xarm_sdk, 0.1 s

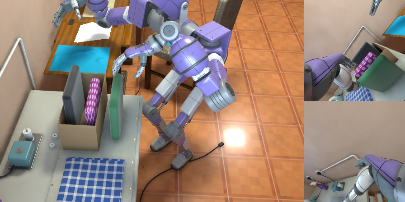R 452 -328 307, 63 69 -35, 65 -72 -24, 96, tips 15 -12 123, 21 106 124, 4 106 125, -13 107 122. L 475 133 308, 35 12 -93, -65 74 -15, 61, tips 15 -28 124, 21 -102 125, 4 -106 126, -13 -107 122. Camera 1093 857 1140, -50 -49 -72, -73 68 4
right.set_servo_cartesian([451.9, -328.4, 307.1, -146.0, -65.0, 10.7])
right.set_gripper_position(850)
right.move_thumb(14.9, -12.0, 123.1)
right.move_index(21.1, 105.6, 124.2)
right.move_middle(3.9, 106.3, 125.3)
right.move_ring(-12.6, 106.7, 121.6)
left.set_servo_cartesian([474.6, 133.2, 307.6, -170.8, 19.5, -135.6])
left.set_gripper_position(543)
left.move_thumb(15.1, -27.8, 123.8)
left.move_index(20.8, -102.4, 124.8)
left.move_middle(4.2, -105.8, 125.8)
left.move_ring(-12.6, -107.0, 121.6)

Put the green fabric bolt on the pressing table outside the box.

right.set_servo_cartesian([451.8, -328.2, 307.2, -146.0, -65.0, 10.7])
left.set_servo_cartesian([461.0, 163.9, 330.7, -169.0, 18.9, -135.0])
left.set_gripper_position(538)
left.move_thumb(14.9, -28.0, 123.6)
left.move_index(20.8, -102.3, 124.9)
left.move_middle(4.2, -105.9, 125.6)
left.move_ring(-12.5, -107.0, 121.6)
